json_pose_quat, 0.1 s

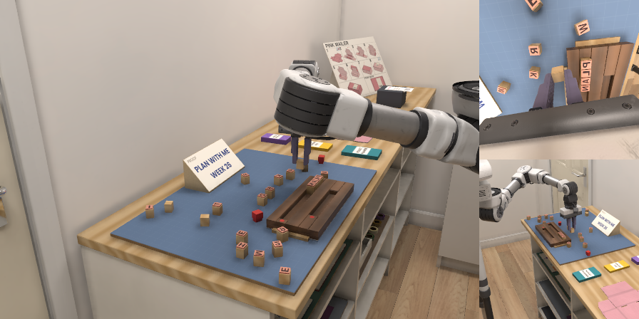R 639 -123 88, 1 0 -100, -100 -9 -1, 19. Base. Camera 286 883 498, 44 -82 -36, -89 -46 -2
{"arm": {"position": [0.639, -0.123, 0.088], "rotation": [0.002, -0.739, 0.674, -0.003], "gripper": 0.019}, "base": [0.000, 0.000, 0.000]}

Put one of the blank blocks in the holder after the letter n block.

{"arm": {"position": [0.609, -0.076, 0.086], "rotation": [0.003, -0.712, 0.703, 0.001], "gripper": 0.000}}
